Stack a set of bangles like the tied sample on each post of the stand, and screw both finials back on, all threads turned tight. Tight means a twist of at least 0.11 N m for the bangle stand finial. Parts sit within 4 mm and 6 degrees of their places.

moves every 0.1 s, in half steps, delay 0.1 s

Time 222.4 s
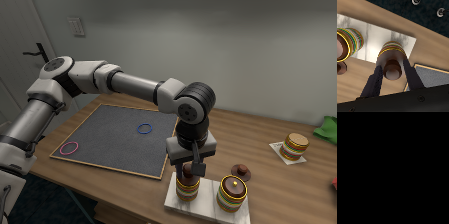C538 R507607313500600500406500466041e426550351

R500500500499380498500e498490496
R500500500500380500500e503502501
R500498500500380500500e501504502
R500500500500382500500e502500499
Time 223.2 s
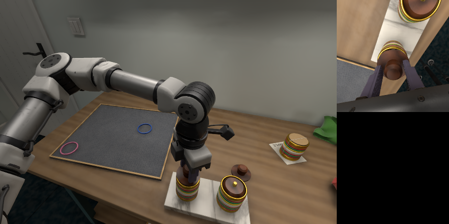C538 R507607313500600500542500409041e425547351

R500500500499388498483
R500500500500428500500
R500500500500470500500
hold
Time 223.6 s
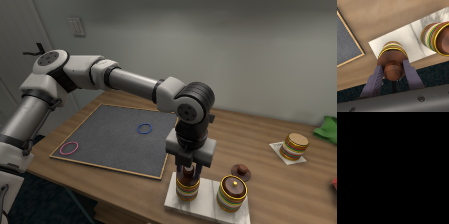C538 R507607313500600500592500461032e425545350

hold
hold
R500500500500508500492
R500500500500546500500
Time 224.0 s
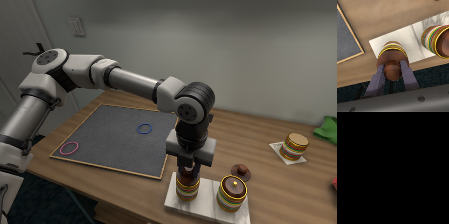C538 R507607313500600500592500462031e425545350

R498500501501588502500
R498500501501614502500
R498502501499618503500
R498502501501620502500
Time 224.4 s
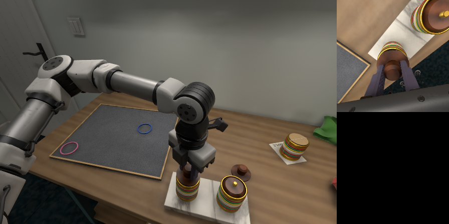C538 R507607313500600500545500411031e426552352

R498502501501620502500e509540509
R498502501501620502500
R498502501501618502500
R498502501501620502500
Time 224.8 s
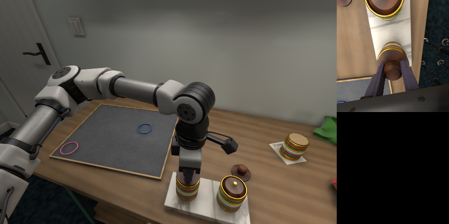C538 R507607313501600500465500406031e427559354

R498502501501620502500
R499502503501620502500e500500500
R499502503501620502500
R499502503501618502500
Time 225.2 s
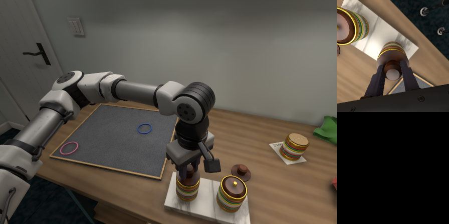C538 R507607313500600500407500463031e427561354

R499502503501618502500e500500500
R499502503501620502500e499488498
R499502503501620502500
R499502503501620502500
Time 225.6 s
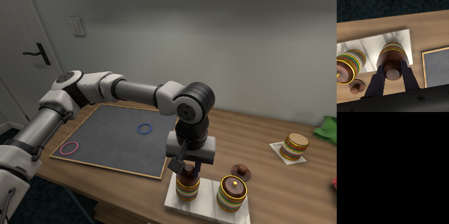C538 R507607313500600500410501543031e428562354

R499502503501620502500e499490498
R499502503503620501500
R499502503503618501500
R499502503501618502500
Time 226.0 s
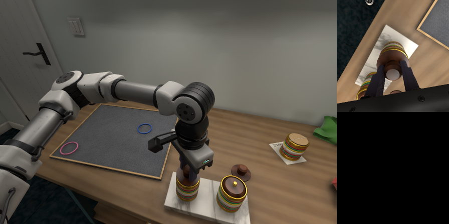C538 R507607313501600500461501592031e427562354

R499502503501612502510
R499502503503574501500
hold
hold
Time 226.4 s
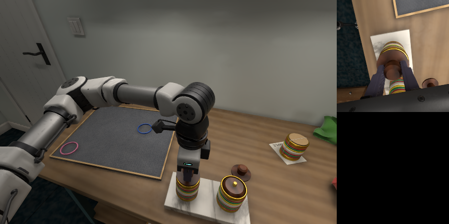C538 R507607313500600500523500597031e429566354

R501502502501500502500
R500500500
R500498500500500500500
hold
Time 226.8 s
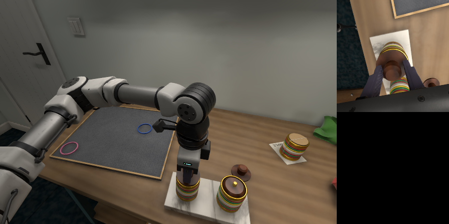C538 R507607313500600500524500597041e429566354

R500500500
hold
hold
R500500500500452500500
R500500500500402500500
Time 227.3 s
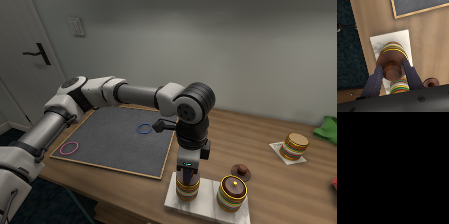C538 R507607313500600500522500597041e429566354

R500500500500374500500
R500500500499374498500
R500500500501374497500
R500500500500374500500
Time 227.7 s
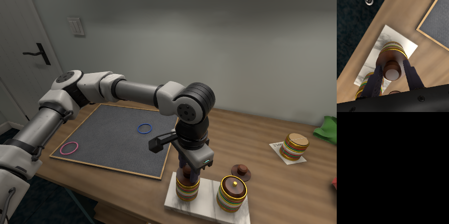C538 R507607313500600500442500582041e427561354

R500500500500372500500
R500498500499372498500
R500498500499374498500
R500500500499374498500
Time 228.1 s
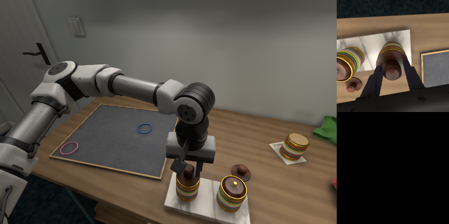C538 R507607313500600500400500496041e426552352

R500500500500374500500
R500500500500374500500e499482494
R502498499499374498500e496490497
R500500500499374498500e503506501
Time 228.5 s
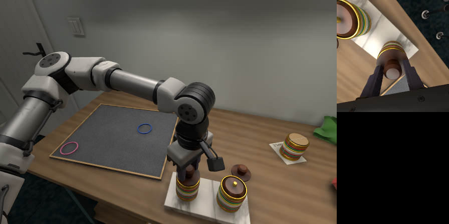C538 R507607313500600500439500421041e425548351

R500500500500372500500e501504502
R500502500500372500500e500498500
R500500500500374500500e500500500
R500500500502374499500e499494498
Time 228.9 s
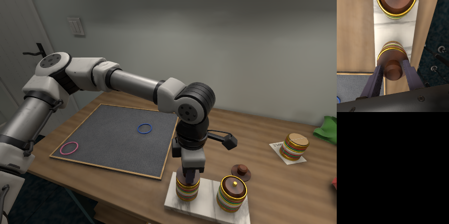C538 R507607313500600500511500401041e425548351

R500500500501374497500e501508502
R500500500499382498483
R500500500500422500500e500498500
R500500500500466500500
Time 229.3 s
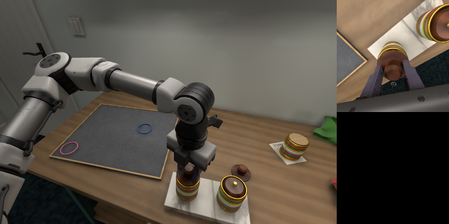C538 R507607313500600500581500441041e425548351

hold
hold
hold
R498500501500508500492
R498500501500548500500
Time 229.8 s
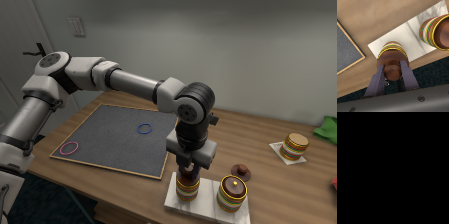C538 R507607313500600500585500447031e425547351

R498500501501594502500
R498500501501620502500
R498500501501626502500
R498500501501626502500
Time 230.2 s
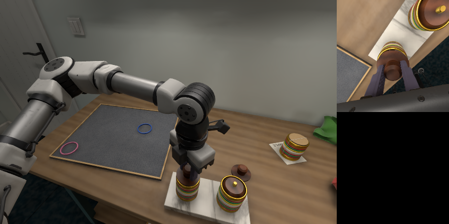C538 R507607313500600500537500407031e426554352

R498500501501626502500
R498500501501624502500
R498500501501624502500e510540506
R498500501501626502500
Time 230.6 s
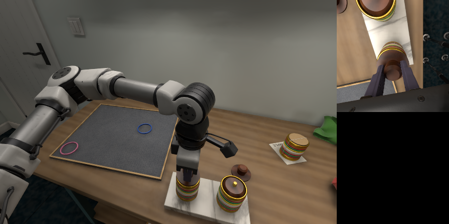C538 R507607313500600500454500411031e427561354

R499500503501626502500e498500501
R499500503501626502500
R499500503501624502500
R499500503501624502500e501506502
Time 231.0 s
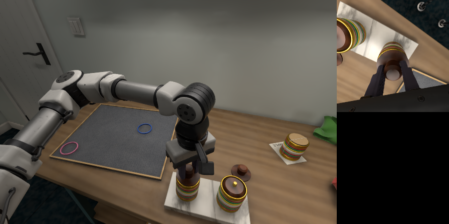C538 R507607313500600500405500468031e428561354

R499500503501624502500e497488499
R499500503501626502500
R499500503501626502500e500500500
R499500503501624502500e499488498
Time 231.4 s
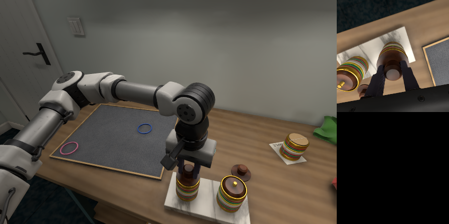C538 R507607313500600500414501551031e428562354

R499500503503620501500
R499500503503604501500
R499500503501586502500
R501500502501574502500
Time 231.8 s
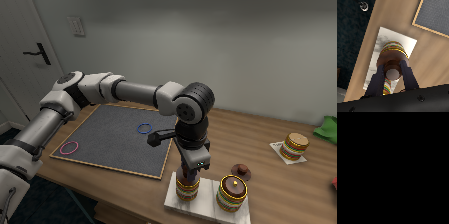C538 R507607313500600500478500598031e428563354

R501500502503568501500
R501500502502546499500
hold
hold
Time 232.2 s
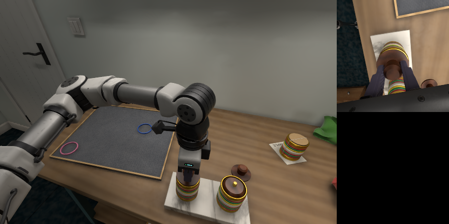C538 R507607313500600500522500598031e429565354

hold
R498500501500502500519
hold
hold
hold
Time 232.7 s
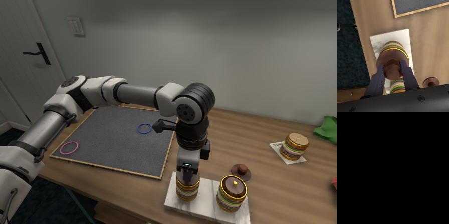C538 R507607313500600500524500597036e428566354

hold
hold
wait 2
R503474501500496500500
R511450504500486500500
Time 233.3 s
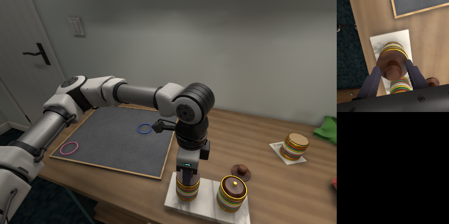C538 R507607313500600500524500597050e428566354

R540450514500450500500
R571470523500412500500
R591488532500388500500
R594498535500382500500
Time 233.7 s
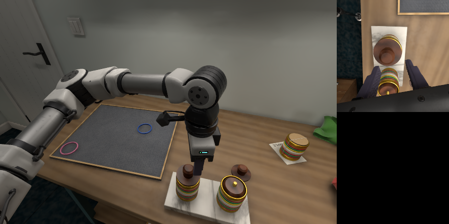C538 R514599316500600500492500600050e434559352

R592510535499380498500
R592520534501380497500
R589532533502380499500
R585542530502380499500
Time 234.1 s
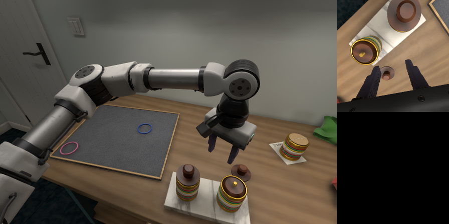C538 R535601324499600500416500554050e451555345

R576556528501380497500
R568568525501380497500
R560576522501384497500
R553576519501390497500
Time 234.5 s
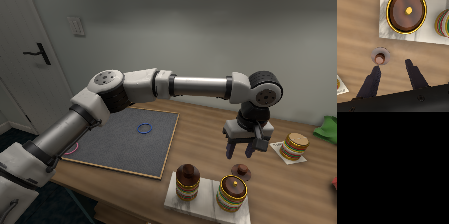C538 R548611328499600500401499484050e459557341

R541562516501412497500
R529544510502436499500
R516524506500466500500
R507510501499486498500
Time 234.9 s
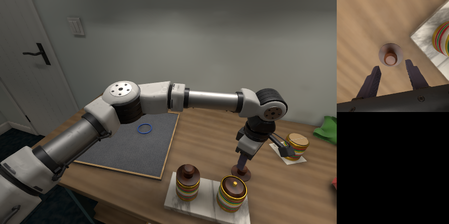C538 R557624332499600500432500426050e468563336

hold
hold
hold
R498524501
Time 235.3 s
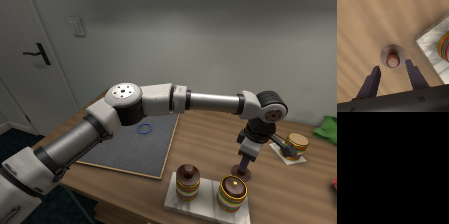C538 R558624332500600500435500424050e467564337

R498548501501502502500
R498560501
R500552500
R500532500
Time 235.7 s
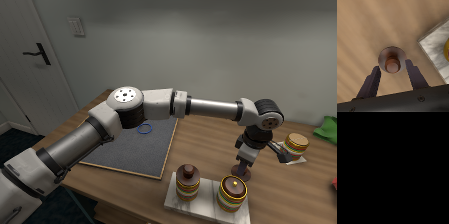C538 R557632332499600500434500425050e468567337

hold
hold
R500500500500500500474
hold
hold
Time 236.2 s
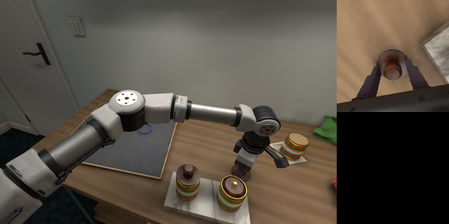C538 R557636332500600500434500425050e468569337

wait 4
R500500500500500500492
hold
hold
R500476500
R499448498500496500500
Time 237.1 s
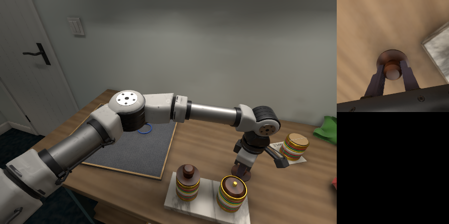C538 R557636332499600500434500425031e468569337

R500420491499478498500
R499412480500456500500
R499420470500426500500
R499436461500404500500
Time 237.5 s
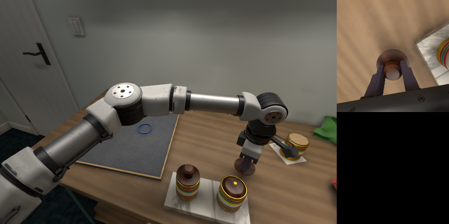C538 R557620329500600500451500413031e468560336

R499448456500390500500
R498454454500388500500
R498458454500388500500
R498460454499388498500
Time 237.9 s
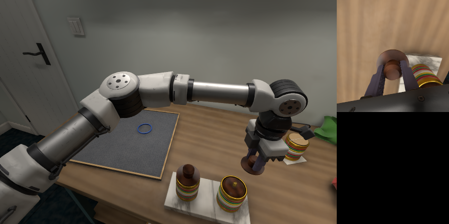C538 R557610321500600500523500403031e468552333

R497464453499386498500
R498472450499388498500
R497480448500392500500
R498486450500400500500e509492487
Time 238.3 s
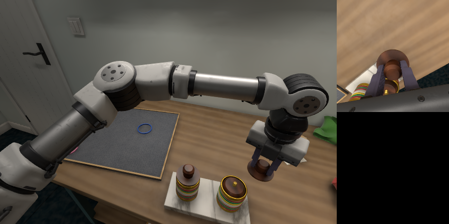C538 R556604312500600500579500439031e468547331

R498492459500420500500e509500491
R500498471498442501500
R499500485498468501500
R501500493
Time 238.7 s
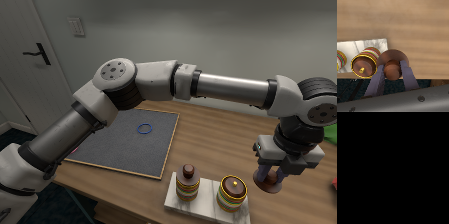C538 R556602304500600500600500495031e470545328

hold
hold
hold
R479500503502476499500e484512521
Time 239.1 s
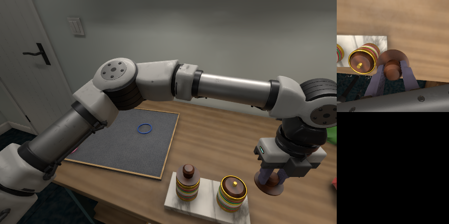C538 R556602303500600500600500497031e470545328

R458502505502450499500e465506533
R442502508500432500500e451496537
R436500506498426501500e449500538
R436498506500424500500e447500537
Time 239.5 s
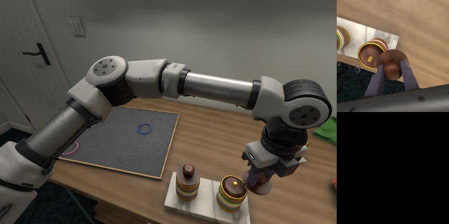C538 R548602304500600500595500531031e464545333

R439502507500428500500
R458510505500448500500
R477518502498472501500
R493524499498490501500
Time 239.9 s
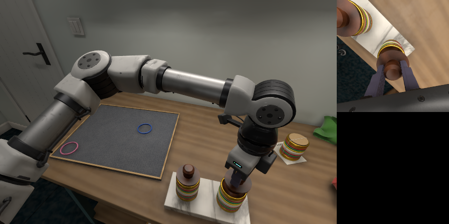C538 R537603305501600501574499568031e454544339

R498522501
R500514500
hold
hold
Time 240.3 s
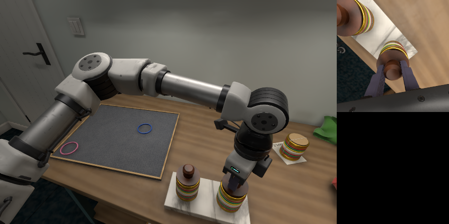C538 R537607305500600500572500570031e454545340

R500502500500550500500
R500502500501598502500
R500502500501624502500
R500502500500626500500
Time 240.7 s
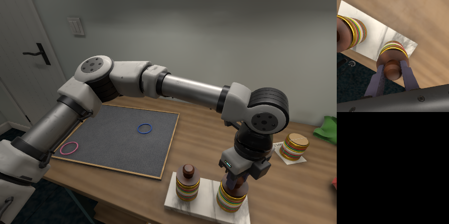C538 R537607305500600500594500534031e454547341

R500502500500628500500
R500502500500628500500
R500504500501628502500
R500504500501628502500
